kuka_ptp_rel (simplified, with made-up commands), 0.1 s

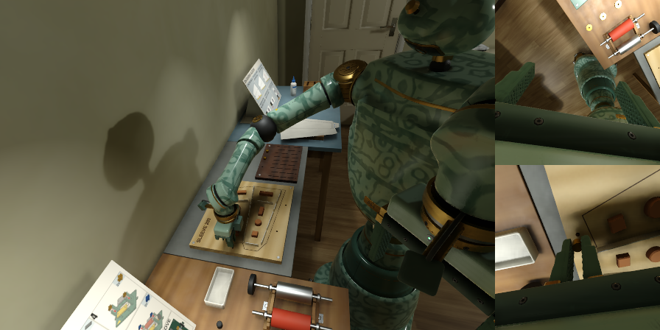R joints 68 24 -77 68 96 -98 113, 548 -171 54, 0 0 -100, -64 -77 0, 12. L joints 139 50 -113 97 160 -122 85, 451 291 443, 0 0 -100, 0 -100 0, 110. Torso joints 355. Base. Camera 678 357 762, -30 -74 -60, -90 43 -8

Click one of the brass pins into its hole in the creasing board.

R: PTP_REL {A1 0.03, A2 -0.12, A3 0.00, A4 -0.17, A5 0.00, A6 0.00, A7 -0.05}
R: GRIP(0.5)
